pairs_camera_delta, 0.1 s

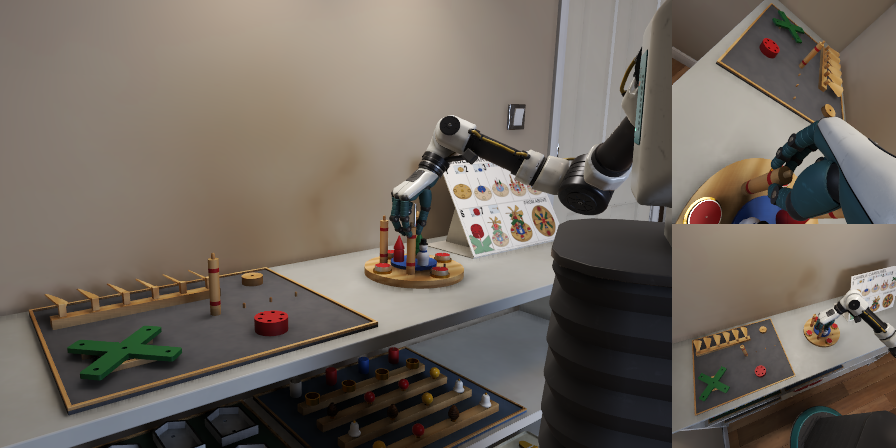R 174 13 1229, 1 98 21, -89 10 -43, 15, tips 15 33 124, 24 61 126, 6 63 125, -10 40 64, -21 39 58. Base. Camera 1205, 0 -98 -20

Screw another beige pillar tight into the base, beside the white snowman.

position x=-2 y=+0 z=+0 rotation rx=-0.6 ry=-15.3 rz=-2.6 grip=-15 thumb thumb_x=+0 thumb_y=+3 thumb_z=+0 index index_x=-1 index_y=-2 index_z=-1 middle middle_x=+0 middle_y=-2 middle_z=-1 ring ring_x=+0 ring_y=+0 ring_z=+2 little little_x=+0 little_y=+0 little_z=+2 | base forward=+0 left=+0 turn_left=+0.0
